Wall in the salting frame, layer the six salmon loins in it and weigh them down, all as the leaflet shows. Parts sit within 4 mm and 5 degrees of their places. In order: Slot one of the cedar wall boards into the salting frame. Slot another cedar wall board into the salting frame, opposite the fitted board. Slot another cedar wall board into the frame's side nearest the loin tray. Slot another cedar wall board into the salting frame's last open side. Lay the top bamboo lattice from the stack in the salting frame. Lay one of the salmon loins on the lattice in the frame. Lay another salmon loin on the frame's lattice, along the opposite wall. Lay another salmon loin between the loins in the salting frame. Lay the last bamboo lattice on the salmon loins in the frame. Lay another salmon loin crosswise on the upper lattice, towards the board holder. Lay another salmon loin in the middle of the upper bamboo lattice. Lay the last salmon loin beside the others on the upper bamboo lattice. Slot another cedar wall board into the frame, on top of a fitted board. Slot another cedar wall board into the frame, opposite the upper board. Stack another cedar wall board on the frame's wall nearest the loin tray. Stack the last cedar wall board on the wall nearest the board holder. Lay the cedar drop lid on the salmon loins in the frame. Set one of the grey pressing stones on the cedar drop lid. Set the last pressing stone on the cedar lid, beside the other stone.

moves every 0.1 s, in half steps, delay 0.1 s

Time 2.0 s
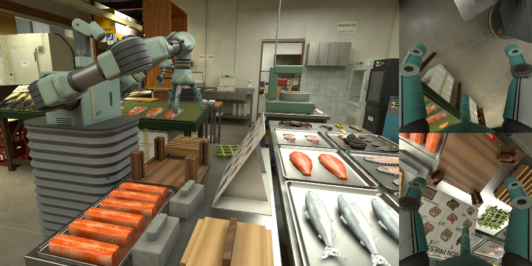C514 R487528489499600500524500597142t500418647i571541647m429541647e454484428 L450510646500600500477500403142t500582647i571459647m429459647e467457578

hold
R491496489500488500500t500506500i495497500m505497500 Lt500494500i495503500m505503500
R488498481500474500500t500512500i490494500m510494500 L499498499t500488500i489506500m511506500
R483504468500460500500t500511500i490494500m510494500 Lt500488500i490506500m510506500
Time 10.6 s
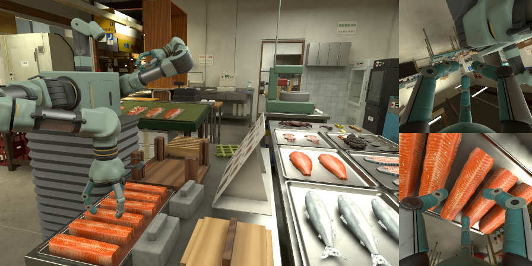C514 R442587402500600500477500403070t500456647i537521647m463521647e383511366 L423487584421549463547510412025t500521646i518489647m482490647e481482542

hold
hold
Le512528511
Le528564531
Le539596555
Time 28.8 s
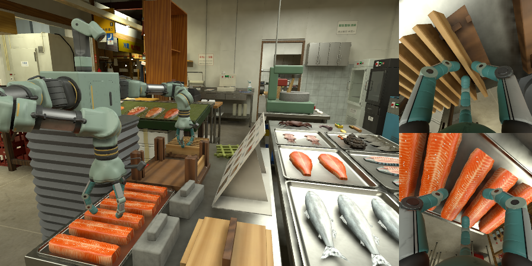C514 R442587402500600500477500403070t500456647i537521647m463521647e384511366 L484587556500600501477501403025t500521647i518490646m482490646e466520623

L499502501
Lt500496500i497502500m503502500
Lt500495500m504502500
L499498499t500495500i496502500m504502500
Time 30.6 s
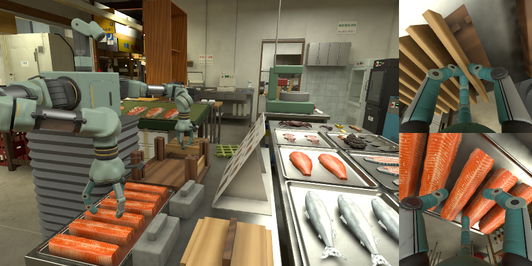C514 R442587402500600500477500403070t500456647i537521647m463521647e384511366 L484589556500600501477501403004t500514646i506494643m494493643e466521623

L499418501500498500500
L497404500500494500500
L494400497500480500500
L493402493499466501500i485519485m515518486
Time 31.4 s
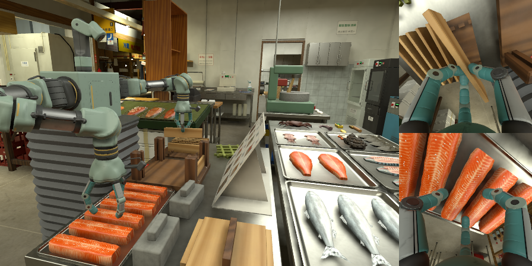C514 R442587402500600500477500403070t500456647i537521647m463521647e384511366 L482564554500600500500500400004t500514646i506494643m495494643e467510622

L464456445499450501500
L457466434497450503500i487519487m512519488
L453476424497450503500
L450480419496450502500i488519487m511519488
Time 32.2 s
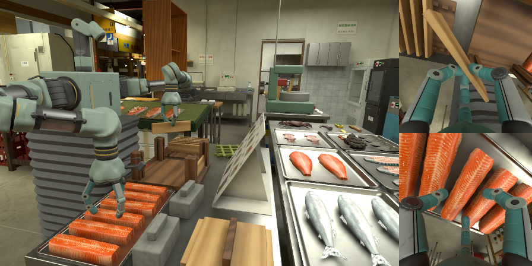C514 R442587402500600500477500403070t500456647i537521647m463521647e384511366 L469553531499600496554497416004t500514646i506495643m494494643e481508601

L447486413496450504500
L445486415496450504500e532524383
L447488416497450503500i492518490m507518491
L448490417497450503500
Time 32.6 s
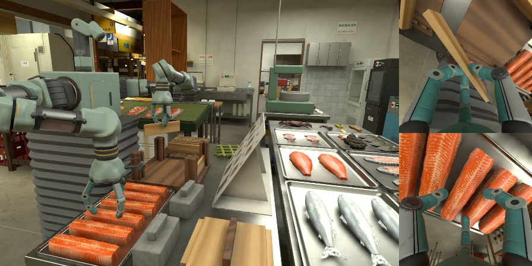C514 R442587402500600500477500403070t500456647i537521647m463521647e384511366 L460551516499600494576497435004t500514646i506495643m494494643e487510582

L451494423499450504500
L456502430496450504500i493519490m506518491
L464514448496454504500
L474520463496462504500
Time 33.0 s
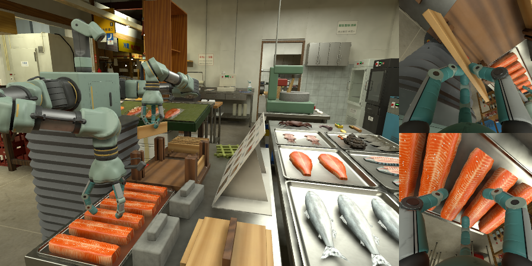C514 R442587402500600500477500403070t500456647i537521647m463521647e383511366 L452550503498600493591499460004t500514646i506495643m494495643e490513562

L485518481497476503500
L493508493499488501500
hold
L497498503
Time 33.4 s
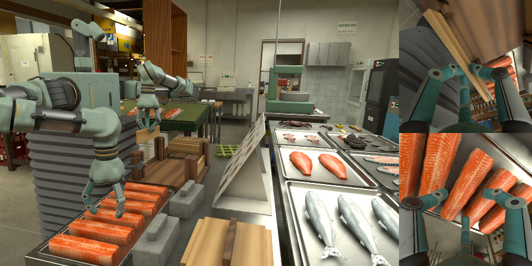C514 R442587402500600500477500403070t500456647i537521647m463521647e384511366 L449553498498600491597500475004t500515646i506495643m494495643e489518555

Lt500474483m506518491
hold
L497502503
L494510503498498496500
L493520505
L494524503500498494500
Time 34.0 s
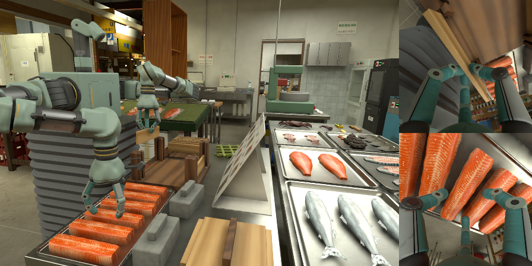C514 R442587402500600500477500403070t500456647i537521647m463521647e384511366 L449554498498600491597500477004t500515646i506495643m494495643e489518555

L497524506t500473482
L499520510
L501518511503500500500
L499516510506500500500
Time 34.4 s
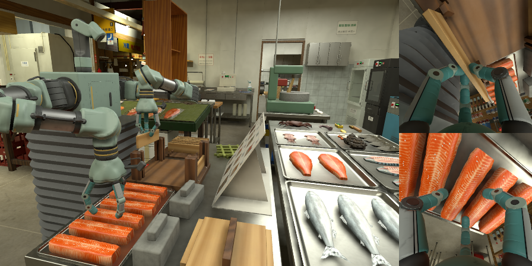C514 R442587402500600500477500403070t500456647i537521647m463521647e384511366 L449558498501600491597497477004t500515646i506495643m494495643e489520555

L499514504507500498500
L499514501508500497500
L497520500508500497500
L497532497510500498500
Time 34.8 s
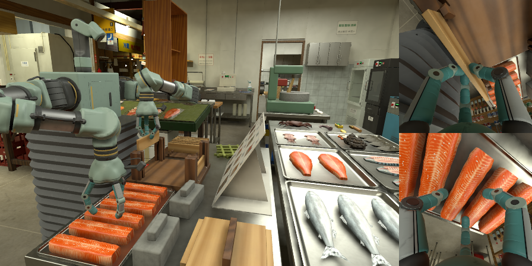C514 R442588401500600501477501403070t500456647i537521647m463521647e383511366 L449561498501600494597497477004t500515646i506495643m494495643e489521555

L497548497
L497568497
L499584499501500499500
L497596500t500472481m506519491
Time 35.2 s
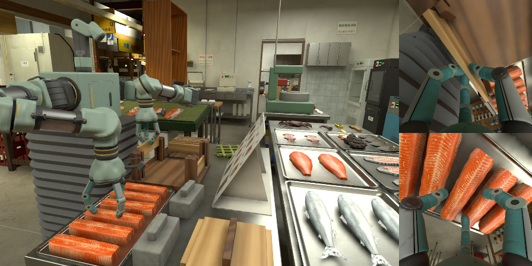C514 R442587402500600500477500403070t500456647i537521647m463521647e384511366 L449568498502600499597498477004t500515646i506495643m494495643e489524552

L499590501e488568513
L497570503
L497544503t500485492i495507496m505507496
Lt500501500i499500500m501500500
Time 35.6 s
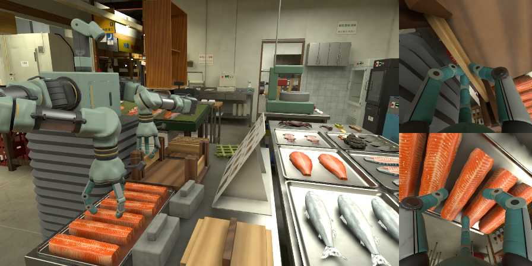C514 R442587402500600500477500403070t500456647i537521647m463521647e384511366 L449583498502600499597498477004t500515646i506495643m494495643e487535554

Lt500502500i501499500m499499500
L496500502t500502500i503499500m497499500
Lt500503500i503499500m496499500
Li503499500m497499500
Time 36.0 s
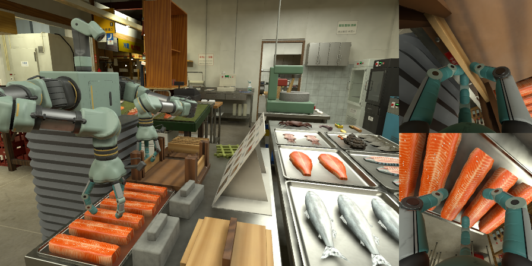C514 R442587402500600500477500403070t500456647i537521647m463521647e384511366 L448586498503600499597497477009t500518646i507493644m493493644e487537555

hold
Li504498501m496498501
Li505498502m495498502
Li506498502m494498502
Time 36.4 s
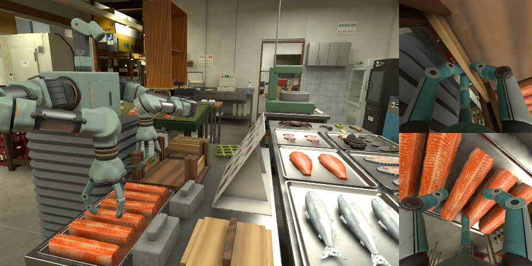C514 R442587402500600500477500403070t500456647i537521647m463521647e384511366 L448586498503600499597497477015t500520646i511492644m489492644e486537554

hold
Li503499501m497499501
Lt500501500i502499501
hold
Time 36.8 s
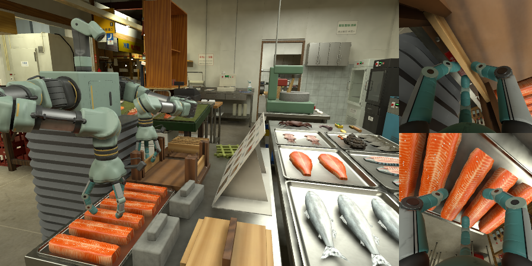C514 R442587402500600500477500403070t500456647i537521647m463521647e384511366 L448586498503600499597497477023t500520646i517490646m483490646e486537554

L500494503
L500478503500502500500
L500458503500506500500
L500430506500518500500
L503412508500530500500
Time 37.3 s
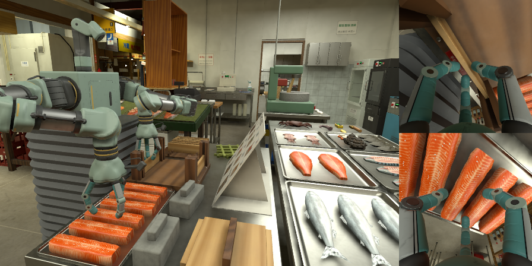C514 R442587402500600500477500403070t500456647i537521647m463521647e384511366 L448582498503600499597497475024t500521646i517490646m483490646e487535554

L509406514501540501500
L516412520501544501500
L527426530501546501500
L536440538501548501500
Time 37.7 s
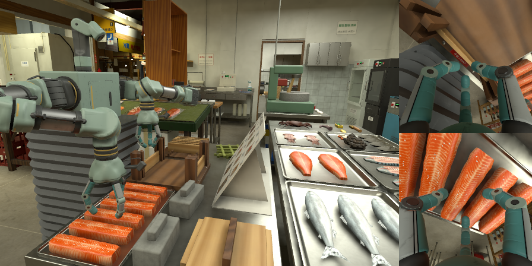C514 R442587402500600500477500403070t500456647i537521647m463521647e384511366 L450568500502600499589498455024t500521646i517490646m483490646e489523555

L545456549501548501500
L554468557500548500500
L564486567500546500500
L571498576501548499500
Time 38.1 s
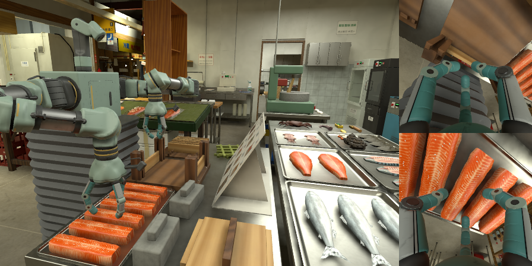C514 R442587402500600500477500403070t500456647i537521647m463521647e384511366 L458561507501600499573498432024t500521646i517490646m483490646e490513567

L575510584503548500500
L573514589503548500500e471494617
L566518593501548501500
L561518596500548500500
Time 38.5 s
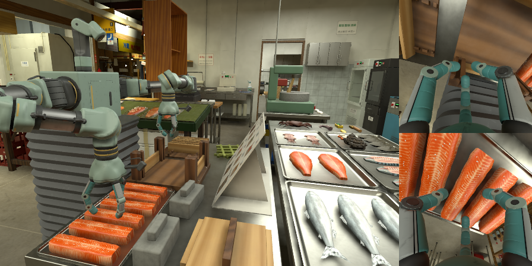C514 R442587402500600500477500403070t500456647i537521647m463521647e384511366 L471562521501600500552499415024t500521646i517490646m483490646e486510586

L554520601500548500500
L544520606500548500500i501500500m499499500
L536520609500548500500
L528522612500548500500
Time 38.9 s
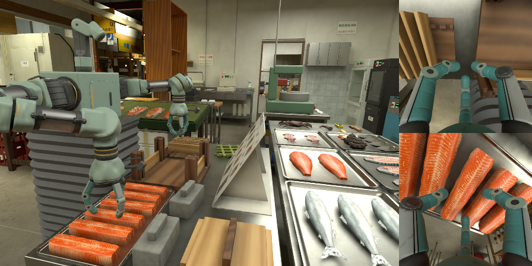C514 R442587402500600500477500403070t500456647i537521647m463521647e383511366 L480566537500600500527500404025t500521646i517490646m483490646e479510605

L522526609501548499500
L517532603501548499500
L515544590501548499500
L512552576501546501500
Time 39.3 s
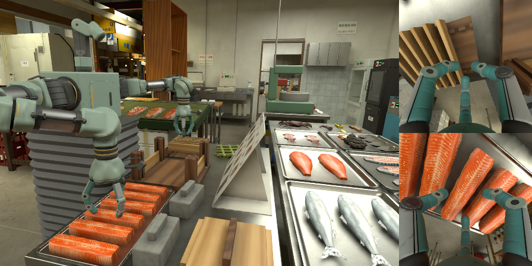C514 R442587402500600500477500403070t500456647i537521647m463521647e383511366 L484571555501600500500500400025t500521646i518490646m482489646e468510622

L507556552501538501500
L503550532500530500500
L501534514500518500500
hold
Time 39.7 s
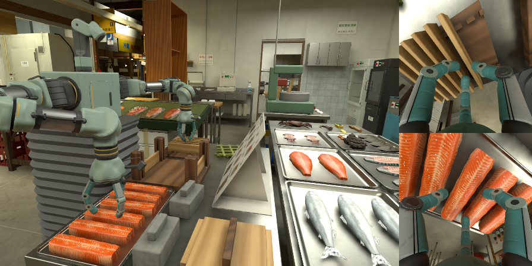C514 R442587402500600500477500403070t500456647i537521647m463521647e384511366 L485580563500600500479500402025t500521646i518490646m482489646e461513629

hold
L497498500
hold
hold
L497512500
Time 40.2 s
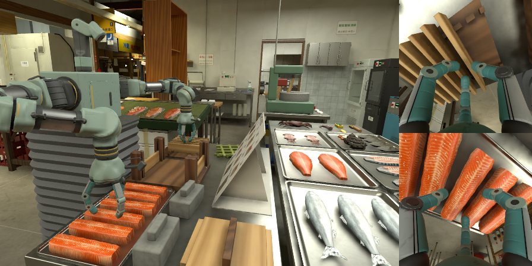C514 R442587402500600500477500403070t500456647i537521647m463521647e384511366 L485581564500600500477500403025t500521646i518490646m482489646e461514629

L499528499501500499500
L497540500
L497540500
L497528500
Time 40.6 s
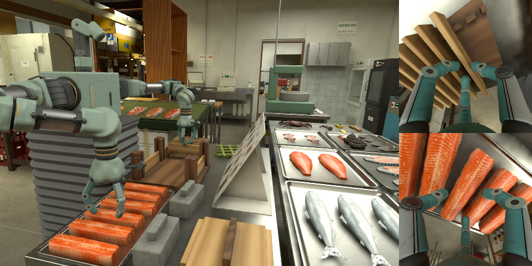C514 R442587402500600500477500403070t500456647i537521647m463521647e384511366 L485586563500600501477501403025t500521646i518490646m482489646e461516628

hold
hold
Lt500496500i497502500m503502500
Li496502500
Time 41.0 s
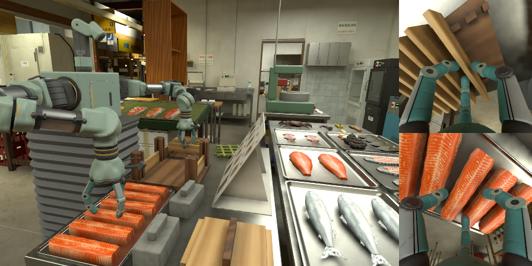C514 R442587402500600500477500403070t500456647i537521647m463521647e384511366 L485589563500600501477501403025t500521646i518490646m482489646e462518628

Lt500496500i496502500m503502500
Lt500496500i496502500m504503500
L499498499t500496500i496502500
Lt500501500m504502500
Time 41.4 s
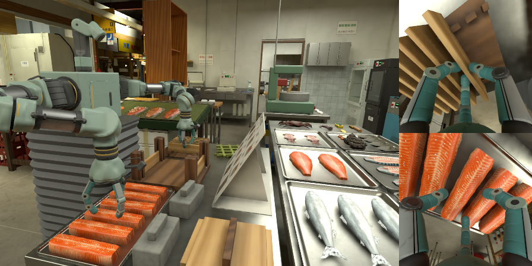C514 R442587402500600500477500403070t500456647i537521647m463521647e384511366 L485589563500600501477501403016t500516647i514492647m486492647e462518628

Lt500495498i494504497m506504497
L499498501t500485492i483511489m517511489
Lt500476486i475516480m525515481
Lt500476485i479515482m520515483
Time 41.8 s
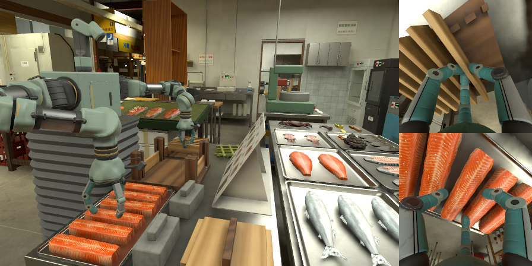C514 R442587402500600500477500403070t500456647i537521647m463521647e384511366 L485589563500600501476501403005t500515646i506494644m494494644e462518628

Lt500476486i483515486m517514486
Li484515487m519514485
Lm519514484
Lt500478487i484516486m519515484
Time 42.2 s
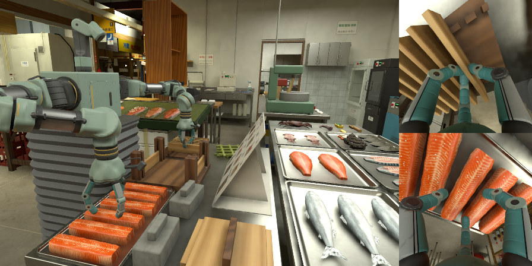C514 R442587402500600500477500403070t500456647i537521647m463521647e384511366 L485589563500600501477501403004t500514646i506494644m495494643e462518628

hold
L499486501t500479488i486516488m518515485
L497466500
L497434500m517515485
L497402500i487516488
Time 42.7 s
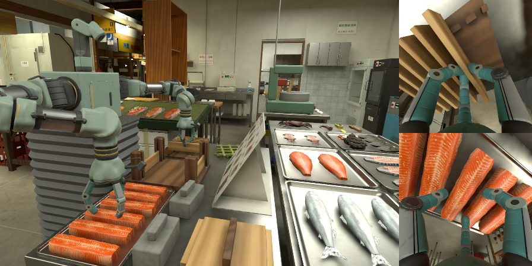C514 R442587402500600500477500403070t500456647i537521647m463521647e384511366 L485586563501600501477501403004t500514646i506494644m495494643e461517628

L498378490
L495370473500500503500i488516489m516515485
L488380445502500504500
L485400416502500504500
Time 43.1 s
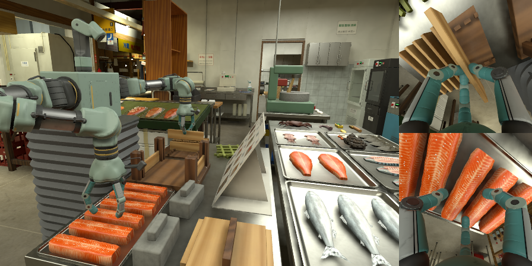C514 R442587402500600500477500403070t500456647i537521647m463521647e384511366 L485567561500600500477500403004t500514646i506494644m495494643e462509628

L482426392502500504500i489516490m515516485
L480450376502500504500
L480466368
L478478364500500503500t499479488i490516490
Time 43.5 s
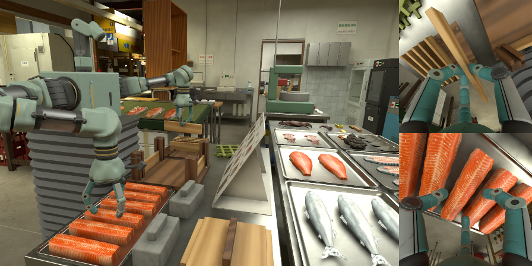C514 R442587402500600500477500403070t500456647i537521647m463521647e384511366 L482555543498600502477501403004t500514646i506495644m495494643e472502614

L475484364499500504500
L475486364t499479488i491516491
L477486365499500504500
L478486364
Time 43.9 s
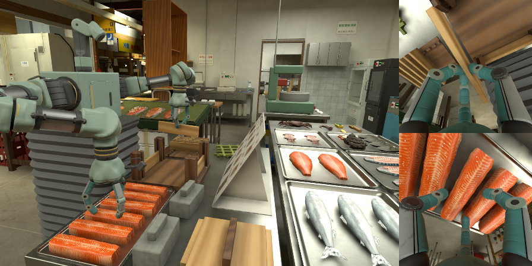C514 R442587402500600500477500403070t500456647i537521647m463521647e384511366 L479553520496600502477501403004t500515646i507495644m495494643e483499592

L478486364
L478488364499500501500t499479488i492516492m514517486
L477488365499500501500
L477488365500500503500
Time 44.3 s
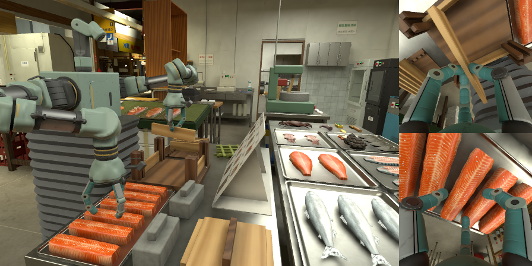C514 R442587402500600500477500403070t500456647i537521647m463521647e383511366 L475551497494600502477501403004t500515646i507495644m495494643e488497568

L478492366t499478488i493516493
L477498368500500503500
L481506385
L485516413t499479488i494514493m511516487
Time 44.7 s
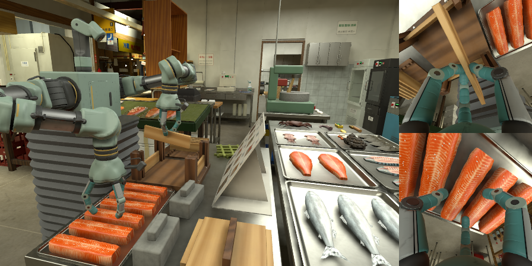C514 R442587402500600500477500403070t500456647i537521647m463521647e384511366 L472550475492600503477501403004t500515647i508496645m496495643e486496545

L491520448497500500500t499479488i495513493m509516488
L495514476t499480489i495511494m508516489
Lt499480489i496511495m507516490
Lt499480489i495511495
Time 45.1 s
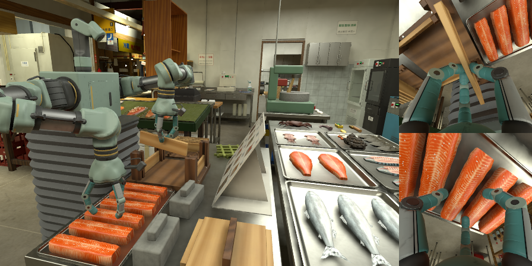C514 R442587402500600500477500403070t500456647i537521647m463521647e384511366 L470553465492600503477501403004t500516647i508496645m497495642e483498534

Lt499479488m508517489
hold
L497498503497498500500
L497498506493488499500
L496500510489478498500
